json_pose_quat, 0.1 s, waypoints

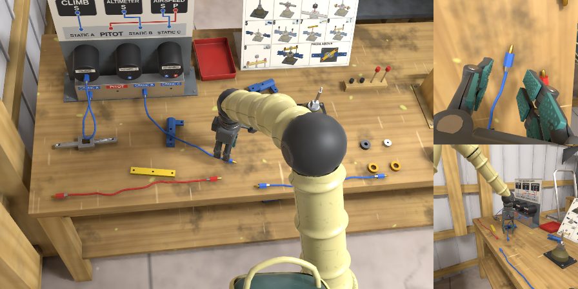R 651 -244 71, -2 0 -100, -70 71 2, 47. Camera 22 214 1354, 43 -29 -85, -43 -90 9
{"arm": {"position": [0.651, -0.244, 0.071], "rotation": [0.011, 0.380, -0.925, -0.004], "gripper": 0.047}}

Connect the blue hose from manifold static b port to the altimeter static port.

{"arm": {"position": [0.651, -0.244, 0.069], "rotation": [0.011, 0.383, -0.924, -0.004], "gripper": 0.029}}
